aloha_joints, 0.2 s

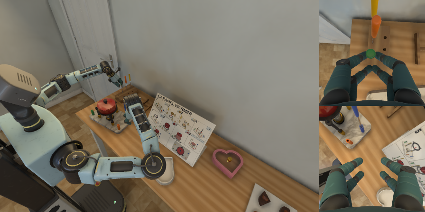R joints 82 55 -66 121 90 -88 102, 443 -139 201, 21 25 -94, 79 -61 1, 38, tips 19 -27 131, 19 27 131, -19 27 131, -19 -27 131. L joints 81 37 -71 64 -113 75 -65, 686 283 142, 43 0 -90, 0 -100 0, 9, tips 18 12 131, 19 -14 131, -19 -6 131, -19 7 131. Torso joints 704. Base. Camera 49 -607 874, 59 43 -68, 61 -79 4
[1.411, 0.654, -1.243, 1.117, -1.977, 1.316, -1.133, 0.08, 0.018, 0.012, 0.131, 0.019, -0.014, 0.131, -0.019, -0.006, 0.131, -0.019, 0.007, 0.131, 1.432, 0.967, -1.158, 2.113, 1.569, -1.542, 1.788, 0.34, 0.019, -0.027, 0.131, 0.019, 0.027, 0.131, -0.019, 0.027, 0.131, -0.019, -0.027, 0.131, 0.704, 0.000, 0.000, 0.000]

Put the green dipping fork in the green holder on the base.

[1.411, 0.654, -1.243, 1.116, -1.977, 1.316, -1.133, 0.00, 0.018, 0.001, 0.127, 0.019, 0.003, 0.124, -0.019, 0.010, 0.123, -0.019, -0.007, 0.123, 1.432, 0.967, -1.158, 2.112, 1.569, -1.542, 1.788, 0.34, 0.019, -0.027, 0.131, 0.019, 0.027, 0.131, -0.019, 0.027, 0.131, -0.019, -0.027, 0.130, 0.704, 0.000, 0.000, 0.000]
